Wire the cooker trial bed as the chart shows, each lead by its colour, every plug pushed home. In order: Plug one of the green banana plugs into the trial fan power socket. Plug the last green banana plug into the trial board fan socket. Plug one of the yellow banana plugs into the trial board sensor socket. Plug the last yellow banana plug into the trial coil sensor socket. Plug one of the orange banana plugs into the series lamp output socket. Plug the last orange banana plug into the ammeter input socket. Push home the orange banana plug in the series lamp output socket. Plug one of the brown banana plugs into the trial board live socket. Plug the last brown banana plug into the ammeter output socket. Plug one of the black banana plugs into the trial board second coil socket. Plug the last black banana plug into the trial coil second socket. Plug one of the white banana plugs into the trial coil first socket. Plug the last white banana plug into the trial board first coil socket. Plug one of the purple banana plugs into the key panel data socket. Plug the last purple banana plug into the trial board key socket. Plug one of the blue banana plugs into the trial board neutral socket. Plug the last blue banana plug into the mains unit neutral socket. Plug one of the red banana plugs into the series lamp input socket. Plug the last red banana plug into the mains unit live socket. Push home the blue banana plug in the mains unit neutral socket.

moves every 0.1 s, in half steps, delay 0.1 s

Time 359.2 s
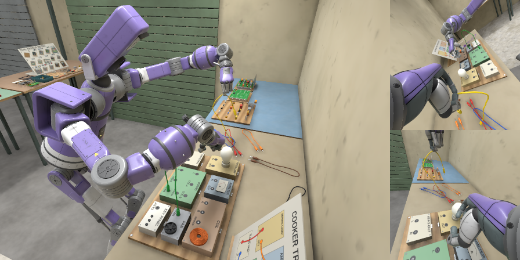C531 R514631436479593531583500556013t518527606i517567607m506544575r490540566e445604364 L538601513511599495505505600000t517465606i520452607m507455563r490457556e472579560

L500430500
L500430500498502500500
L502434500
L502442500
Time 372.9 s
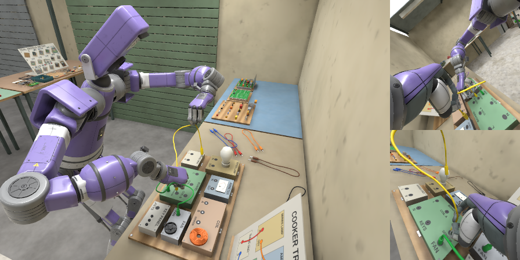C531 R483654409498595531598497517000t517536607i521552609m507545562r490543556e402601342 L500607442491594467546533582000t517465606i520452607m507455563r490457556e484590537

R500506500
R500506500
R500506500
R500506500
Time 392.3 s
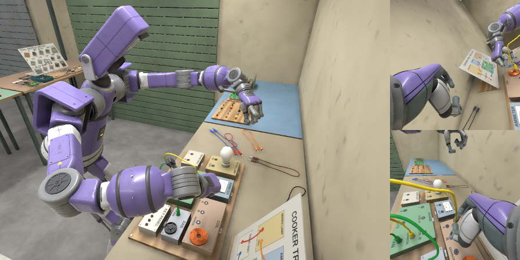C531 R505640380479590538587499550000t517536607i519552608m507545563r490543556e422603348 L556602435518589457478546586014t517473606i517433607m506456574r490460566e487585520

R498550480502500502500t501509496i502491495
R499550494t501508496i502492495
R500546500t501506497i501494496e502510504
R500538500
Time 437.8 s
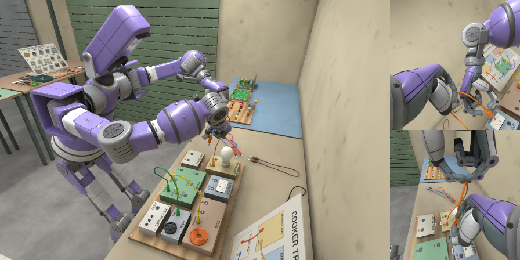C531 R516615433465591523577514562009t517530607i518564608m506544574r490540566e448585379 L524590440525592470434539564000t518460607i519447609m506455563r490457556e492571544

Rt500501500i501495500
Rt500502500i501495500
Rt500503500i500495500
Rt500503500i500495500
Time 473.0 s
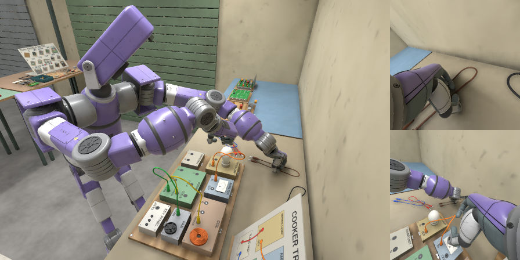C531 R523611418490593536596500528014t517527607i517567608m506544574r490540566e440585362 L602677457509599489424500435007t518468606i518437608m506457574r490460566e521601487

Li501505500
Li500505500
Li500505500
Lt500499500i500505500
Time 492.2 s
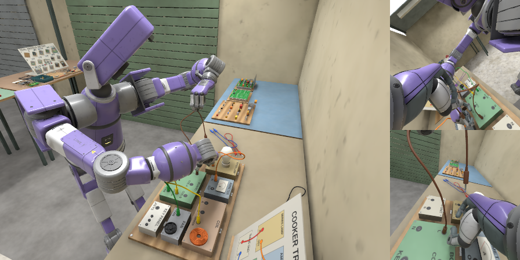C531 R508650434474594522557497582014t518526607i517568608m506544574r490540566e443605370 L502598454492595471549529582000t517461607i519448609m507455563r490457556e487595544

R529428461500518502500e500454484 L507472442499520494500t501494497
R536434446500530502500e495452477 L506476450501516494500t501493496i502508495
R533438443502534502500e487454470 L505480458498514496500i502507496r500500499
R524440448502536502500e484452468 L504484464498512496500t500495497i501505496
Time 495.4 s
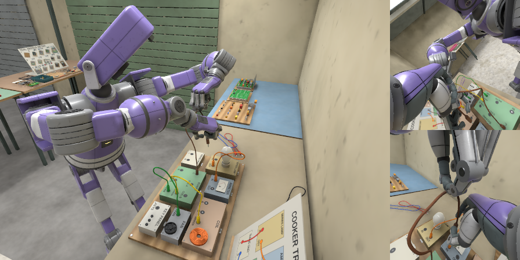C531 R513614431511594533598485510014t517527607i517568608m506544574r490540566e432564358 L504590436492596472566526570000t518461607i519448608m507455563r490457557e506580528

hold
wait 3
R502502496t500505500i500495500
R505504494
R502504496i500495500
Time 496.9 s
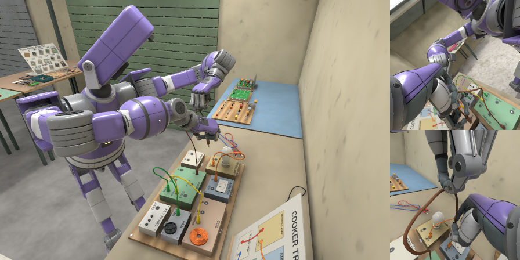C531 R513615430511594533598485510001t517534608i518556609m506544574r490540566e432565357 L504590436492596472566526570000t518461607i519448608m507455563r490457557e506580528

Rt501508494i502492494m500500497r500500497
Rt501510494i502491494m500500497
Rt501511495i502490495m500500497r500500497
Ri502490494m500500497r500500497
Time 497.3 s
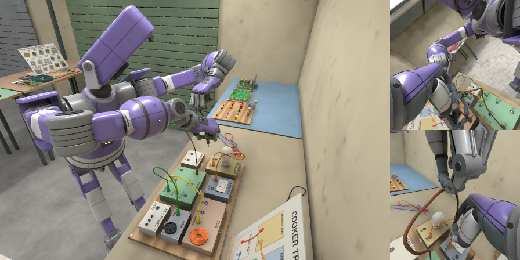C531 R513615430511594533598485510001t518534606i519556608m506544571r490540563e432565357 L504590436492596472566526570000t518461607i519448608m507455563r490457557e506580528

Rm500500497
Ri501490494m500500497r500500497
hold
Rm500500497r500501497
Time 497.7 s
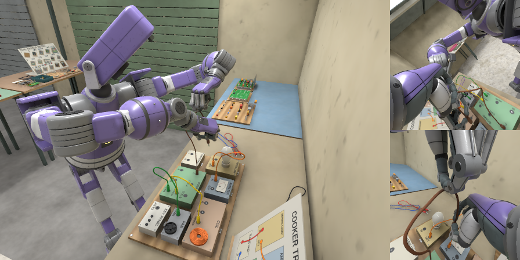C531 R513615430511594533598485510000t517534607i522555609m506544567r490540559e432565357 L504590436492596472566526570000t518461607i519448608m507455563r490457557e506580528

Rt501507497i498492495
Rt501503499i499497498m500500499r500500501
Rt500499500i501500500m500500502
Ri501501500
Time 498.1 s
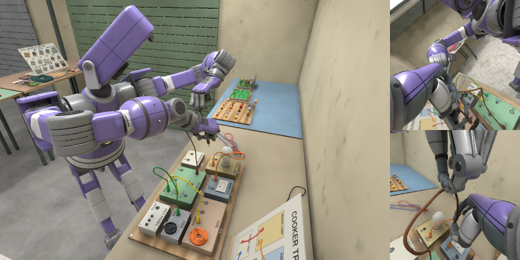C531 R513615430511594533598485510001t517534607i521555609m506544565r490541558e432565357 L504590436492596472566526570000t518461607i519448608m507455563r490457557e506580528

Rt500498500i501503500
Rt500496500i500505500m500500501r500500501
Rt500492501i499511500m500500504r500500504
Ri498509500m500500505r500500505
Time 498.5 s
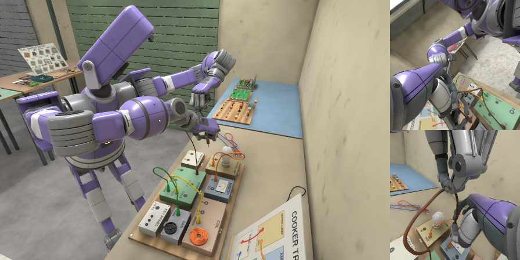C531 R513615430511594533598485510004t517532607i522558609m506544567r490540559e432565357 L504590436492596472566526570000t518461607i519448608m507455563r490457557e506580528

Rt500497499i496506499m500500505r500500505
Rm500500503
Rm500500502
Ri499500500r500500501
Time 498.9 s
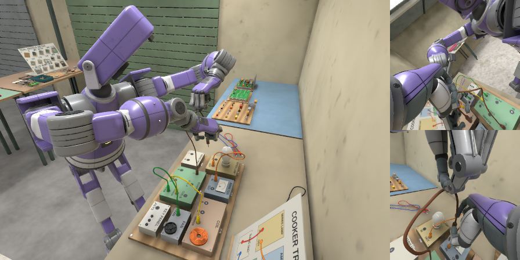C531 R513615430511594533598485510014t517527607i518567608m506544573r490540565e432565357 L504590436492596472566526570000t518461607i519448608m507455563r490457557e506580528

hold
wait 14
R498498500t500504500i500496500
R496496502i500495500
R496496502t500504500i500495500
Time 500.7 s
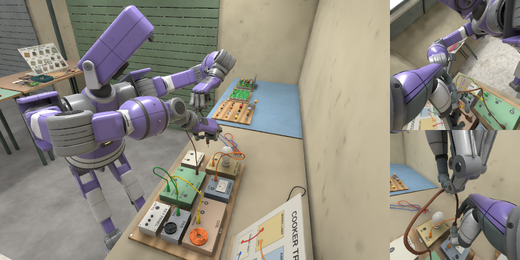C531 R513615431511594533598485510009t517529606i518564608m506544574r490540566e432564357 L504590436492596472566526570000t518461607i519448608m507455563r490457557e506580528

Ri501495500
Rt501502500i501495500
Rt501502500i501495500
Rt500503500i500495500
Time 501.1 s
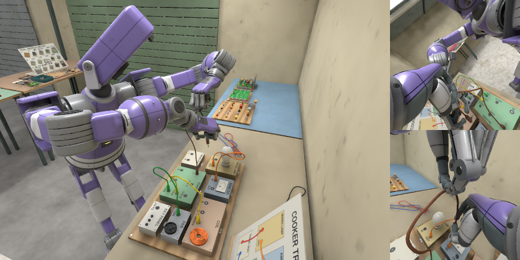C531 R513614431511594533598485510004t518532606i519558608m506544574r490540566e432564357 L504590436492596472566526570000t518461607i519448608m507455563r490457557e506580528

Rt500503500i500495500
Rt500503500i501495500
Rt500503500i501495499
Rt500503500
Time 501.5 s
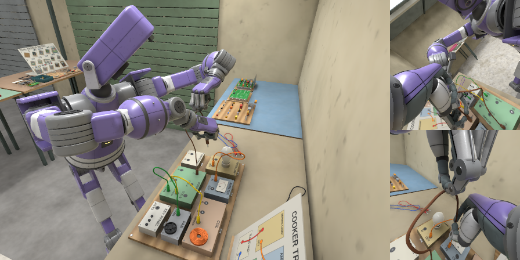C531 R513614431511594533598485510000t518535607i519554608m506543574r490540566e432564357 L504590436492596472566526570000t518461607i519448608m507455563r490457557e506580528

Rt500502499i500497498
Rt501506497i501493496m500500498r500500498
Rt501510494i502490493m500500497r500500497
Ri502489493m500500497 Lm500500501r500501500
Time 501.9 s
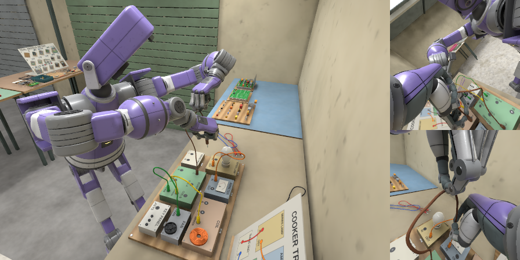C531 R513614431511594533598485510000t518536607i519553608m506544572r490540564e432564357 L504590436492596472566526570000t518461607i519448608m507455563r490457557e506580528

Rm500500497r500500497 Lt500499498i500500498m500501503r500501502
Rm500500497r500500497 Lt500506500i499492499m500500506r500501505
Rm500500497 Lt500511501i498486499m500500506r500501505
Rm500500497r500500497 Lt500511501i498486501m500500504r500501506
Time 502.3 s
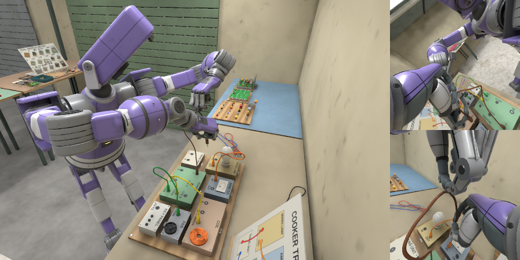C531 R513614431511594533598485510000t517536606i520553608m506544568r490540561e432564357 L504590436492596472566526570003t518466606i518441607m507456569r490458561e506580528

Lm500500502r500501505
Rm500500497r500501497 Li500497500m500501505r500501504
hold
L500496500
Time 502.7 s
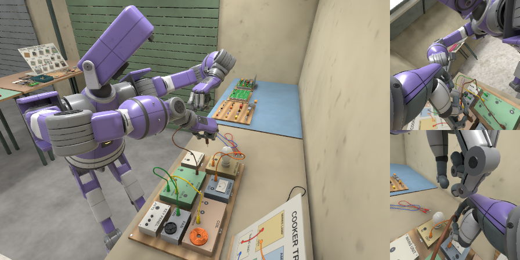C531 R512614431511594533598485510000t517536606i520553609m506544565r490541557e432564357 L504590436492596472566526570013t518473607i518433608m507457574r490459566e506580528

Rm500501498r500501499 L503478506
R500504496 L507460513500498500500
R508520487502500502500 L520462520500490502500
R513540473503500506500r499501499 L537480524500480502500
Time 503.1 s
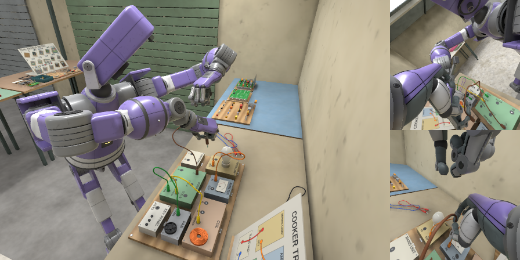C531 R513615430511594533598485510000t517536606i520553609m506545563r490542557e432564357 L505584438493596472565526571013t518473607i518433607m507457575r490460566e506579527

R518558462503500510500 L557502527500472504500
R521570456503500512500e505544493 L570518526500468504500
R523580454505500513500e508548497 L577534527500466504500
R521580458505500513500 L579546527502468504500
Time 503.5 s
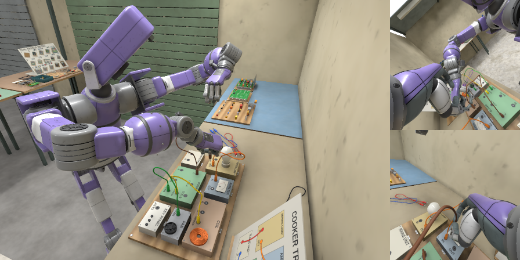C531 R516629422503593536599493510000t517536606i520553609m506545563r489543556e433572355 L518586444496595470548528583013t518473607i518433607m507457575r490460566e504582531

R514574467503502510500 L580552525502470502500
R508568479501502508500 L580556523500472502500
R505558491502500504500 L576556521500474502500
R502552498 L568554520500476502500
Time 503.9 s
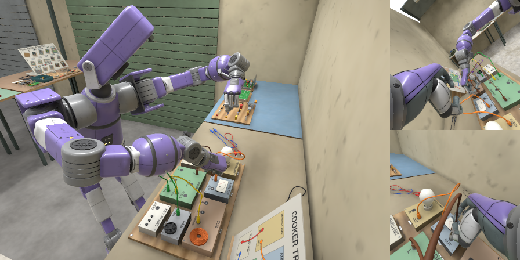C531 R519646416496592538600500510000t517536606i520553609m506545563r489543556e434586355 L538599450500595470525529592013t518473607i518433607m507457575r490460566e500586534

R500546498e504520504 L560550517500478500500
R500538500 L553542514500480500500
R500520500 L541532509502486500500
L530526505502490500500
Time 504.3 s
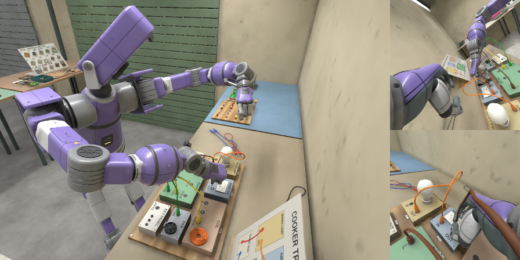C531 R519654416496592538600500510000t517536606i520553609m506545563r489543556e435590356 L550608453503596471511529595013t518473607i518433607m507457575r490460566e500586535

L516514502500494500500
R500500500
L500500502
hold
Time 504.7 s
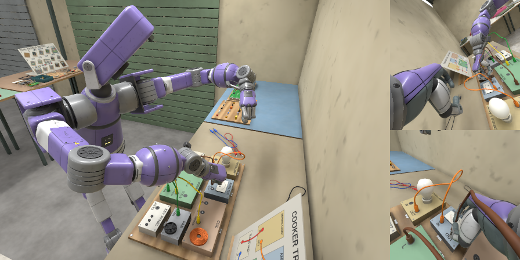C531 R519654416496592538600500510000t517536606i520553609m506545563r489543556e435590356 L552610453504596471509529595013t518473607i518433607m507457575r490460566e500586535

hold
R500500500496500498500
R500500500493500495500
R500502500491500493500
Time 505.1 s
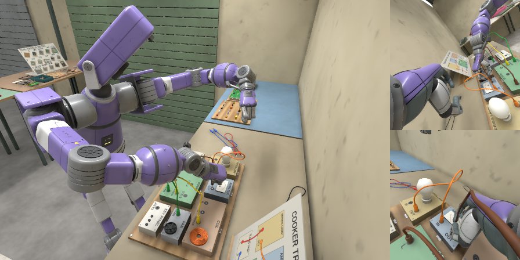C531 R519654415497593536600499510000t517536606i520553609m506545563r489543556e435589356 L552610453504596471509529595013t518473607i518433607m507457575r490460566e500586535

R500502502493500493500
R500502500
R498506500498500500500
R498508500
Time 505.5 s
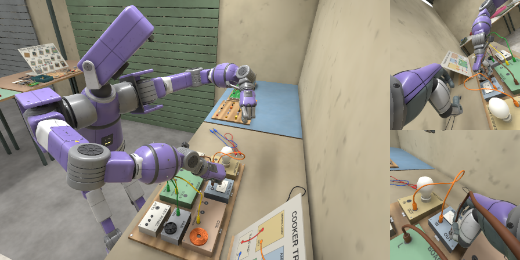C531 R519654415501595532599496510000t517536606i520553609m506545563r489543556e435588356 L552610453504596471509529595013t518473607i518433607m507457575r490460566e500586535

R500508500
R500506500
R500506500
hold
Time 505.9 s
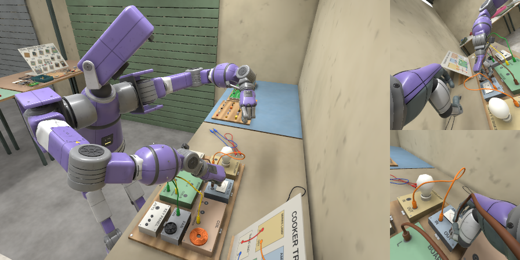C531 R519656415501595532599496510000t517536606i520553608m506545563r489543556e436589357 L552610453504596471509529595013t518473607i518433607m507457575r490460566e500586535

hold
hold
R500508500
R500516500
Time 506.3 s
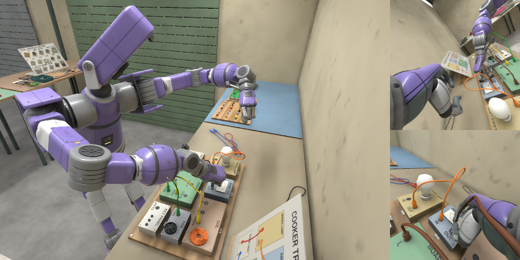C531 R519656415501595532599496510000t517536606i520553608m506545563r489543556e436589357 L552610453504596471509529595013t518473607i518433607m507457575r490460566e500586535

R498522500
R498524502
R496526502e500508502
R494530501
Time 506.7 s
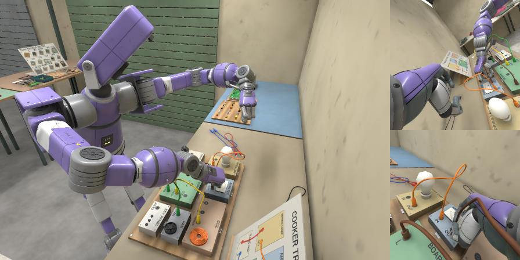C531 R519659415501595532599495510000t517536605i520553608m506545563r489543556e436591357 L552610453504596471509529595013t518473607i518433607m507457575r490460566e500586535

R494530501
R492534503
R492534503
hold
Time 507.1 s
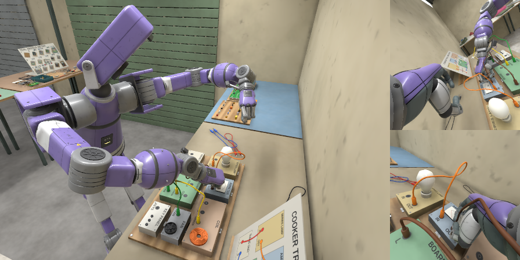C531 R519660415502595532599494510000t517536604i521554607m506545563r489543556e436592357 L552610453504596471509529595013t518473607i518433607m507457575r490460566e500586535

hold
R494532501
R496520502
R498508500
R500500500
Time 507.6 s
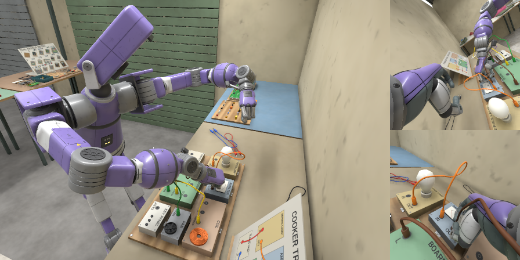C531 R519660415501595532599495510000t517536604i521554607m506545563r489543556e436592357 L552610453504596471509529595013t518473607i518433607m507457575r490460566e500586535

R500494500
R500494500
hold
hold
R500500500t502508496i501490493r500500501 L513508489502492498500t500496499i500505500
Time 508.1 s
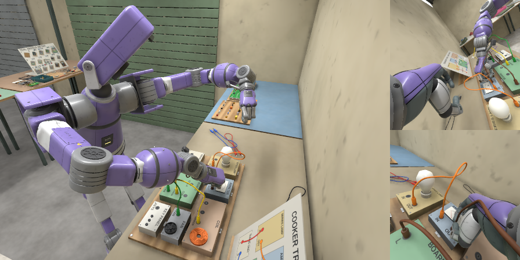C531 R519659415500595532599496510000t517536606i520553609m506545563r489543556e436591357 L552610453504596471509529595013t518473607i518433607m507457575r490460566e500586535

R500504500t501501499i499499497m500499504r501498504 L529520479506484497500t500497499i500502499m500500499r500500499
Rt501493500i499510498m500500506r501498508 L539530472508478497500t500498500i500501500r500501500
R500500496t501491502i498514499m500499509r500500507 L548534465511472495500t500501500i500501500
R502488486t500490503i498513501r500499506 L557540460513468493500t500497499i501505499m500500499r500500499
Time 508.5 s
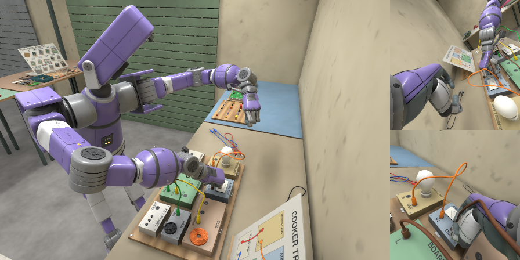C531 R519660415501595532599496510000t517535605i519555607m506544566r490541560e436591357 L557613449508597475500525597009t518470606i518435607m507457574r490460566e502585532

R503474474t500495501m500500505e491478489 L561544457513468493500t500499500i500500501m500500501r500499500
R503464474t500499499i500502500e491472489 L563546455513466493500t500497499i500503499m499500500r500499499
R502456482e489470489 L561548455513466493500t500500501i500500501m500500501r500500501
R501442490e491466491 L561550455513466491500t500499499i500503499m500500499r500501500e537486442
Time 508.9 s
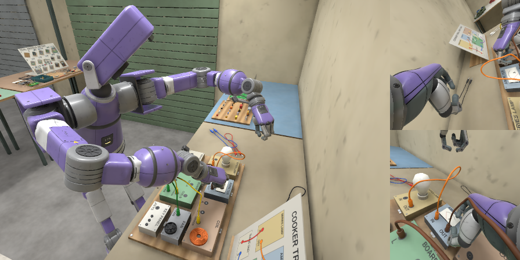C531 R519655411501595532599496510014t517526607i517567608m506544574r490540566e434587355 L571623441516598488477516596007t518469606i518437607m506457574r490459566e509583524

R501430494e493462493 L561552457513464491500t500501501i500499501m500500501r500500501
R501422494e489458493 L561550457513464491500
R497422488e485460490 L557552458515466492500m500500501
R491422469502498500500 L555552458515466492500
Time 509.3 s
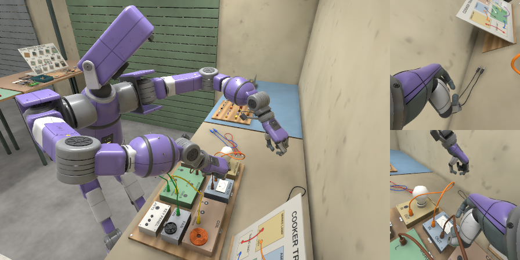C531 R520638409501595532599496510014t517527606i517567608m506544574r490540566e431577353 L586635431523597505451507587007t518468606i518438608m506457575r490460566e519581505

R484428450502494502500 L551556461513464491500
R475436433504492502500 L546554465513466491500
R471446422504492502500 L544556469515466494500
R465456416504492504500e451502466 L539556472513466493500
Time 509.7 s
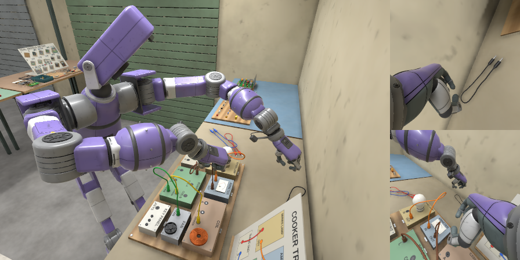C531 R515623397498594534599497514014t517527606i517567608m506544574r490540566e422575346 L596647423524595521431502573007t518469607i518437608m506457575r490459567e523584485

R462460413504492504500e455498471 L533558476513468493500
R459462415504494504500 L522564484511476493500
R461466419502494502500 L513568493507486495500
R464470429502494502500 L506562499
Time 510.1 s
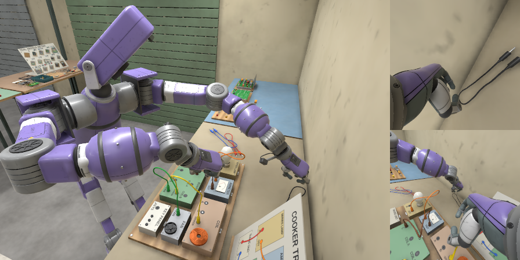C531 R508615381495593536598499518014t517527606i517567608m506544574r490540566e414575341 L602658419523592532419500558007t518469607i518437608m506457575r490459567e523589470

R470476442 L502544500500498498500
R475480455502498502500 L500526500
R480482465
R488492481
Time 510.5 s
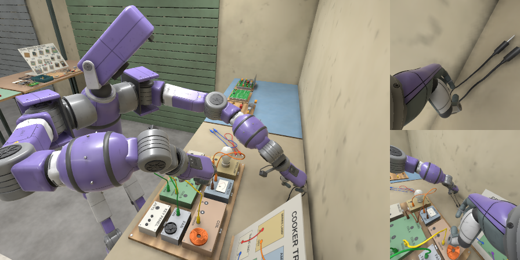C531 R500609367493593537598500521014t517527606i517567608m506544574r490540566e407576337 L602668419523591534417500556007t518469607i518437608m506457575r490459567e521596465

Re498492500
R502500500
hold
L500504500
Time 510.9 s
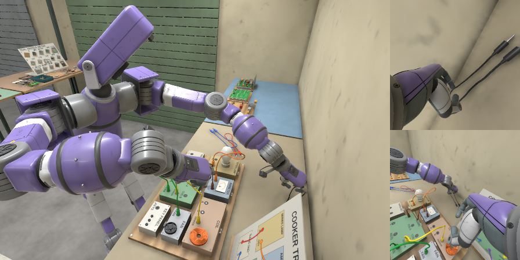C531 R499608366492593537598500521014t517527606i517567608m506544574r490540566e406575337 L603668419523591534417500556007t518469607i518437608m506457575r490459567e521596465

L498516502
L498528502e497510490
L498530502
L498528500
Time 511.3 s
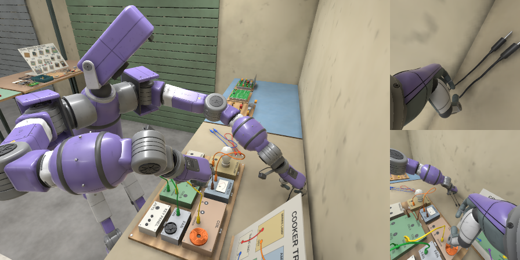C531 R499608366492593537598500521014t517527606i517567608m506544574r490540566e407575337 L602671419523591534417500556007t518469607i518437608m506457575r490459567e521598464

L500524502
L500518500
L500510500
hold
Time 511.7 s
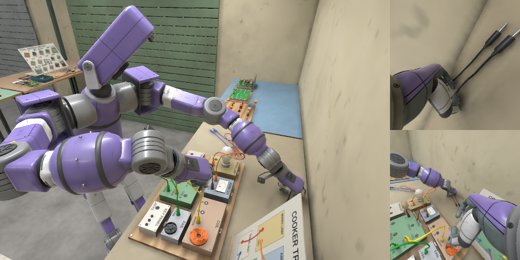C531 R499608366492593537598500521014t517527606i517567608m506544574r490540566e407575337 L602676419523591534417500556007t518469607i518437608m506457575r490459567e520601462

hold
Lt500497500i500503500
L498504500t500495500i500505500
hold
Li500504500
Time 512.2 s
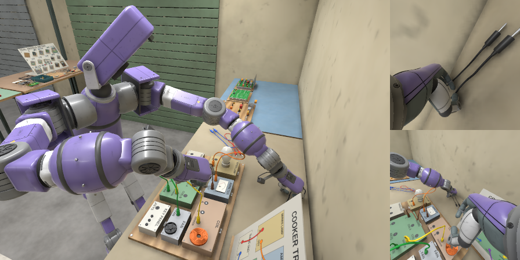C531 R499608366492593537598500521014t517527606i517567608m506544574r490540566e407575337 L602676419523591533417501556002t517465606i518440607m506457575r490459567e520601462

R500500500 Li500504501
Lt500499500i500504501
Lt500498500i500504501
Lt500497500i501505500
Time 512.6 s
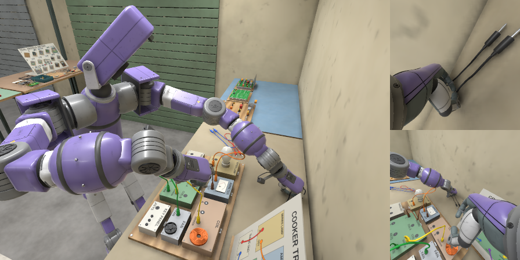C531 R499608366492593537598500521014t517527606i517567608m506544574r490540566e406575337 L602676419523591533417501556000t517463606i519445608m507457574r490459567e520601462

hold
Lt500496500
Lt500496500i500504499
L500500502t500496500
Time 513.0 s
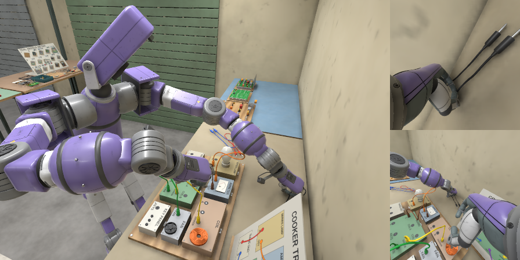C531 R499608366492593537598500521014t517527606i517567608m506544574r490540566e406575337 L602676419523591533417501556000t517460607i519448608m507457574r490459567e520601462

L500496502t500498499i500502499r500500499
L500484502t501494496i501506496m500500498r500500498
L496472498500502502500t502491494i502509494m500500497r500500497
L495460493500504502500t501494496i501506496m500500497r500500497
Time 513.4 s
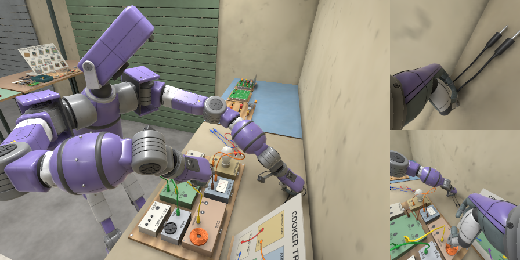C531 R499608366492593537598500521014t517527606i517567608m506544574r490540566e407575337 L602674419523591534417500556000t517460607i519448608m507457573r490459565e521600463

L493452489500506502500t501495497i501505497m500500497r500500497
L490442485498508502500m500500497r500500497
L484434482498510502500m500500497r500500497e507454527
L480424478498512504500m500500497r500500497e505450523
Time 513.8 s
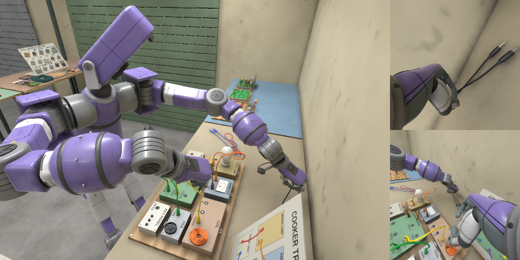C531 R499608366492593537598500521014t517527606i517567608m506544574r490540566e406575337 L600663416524592531420500560000t517460607i519448608m507457570r490459561e522593468

L479418473495514506500m500500497r500499497e503454523
L477414469495518506500m500500497e502458520
L474406465496520504500m500500497r500499498e500458520
L472408463495520506500m500499498r500499498e496460514
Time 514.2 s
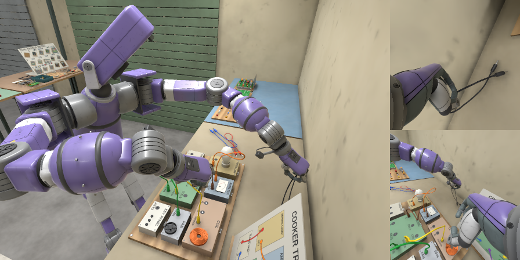C531 R499608366492593537598500521014t517527606i517567608m506544574r490540566e406575337 L594642409525594525429500571000t517460607i519448608m507457565r490458558e523580474

L470406458495522506500
L470406458495524506500m500499499
L468406460495524506500
L466410462495522507500
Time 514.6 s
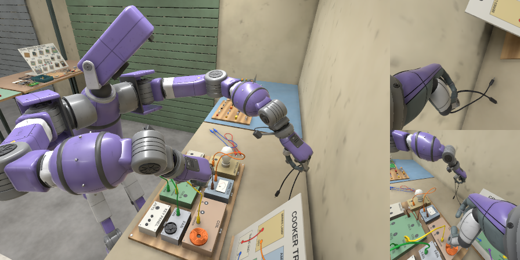C531 R499608366492593537598500521014t517527606i517567608m506544574r490540566e407575337 L589624401525595518441500581000t517460607i519448608m507455564r490458556e523575475

L464412464495522507500e493466487
L461414467495522506500e491464493
L457416473495522506500
L450418480495524506500
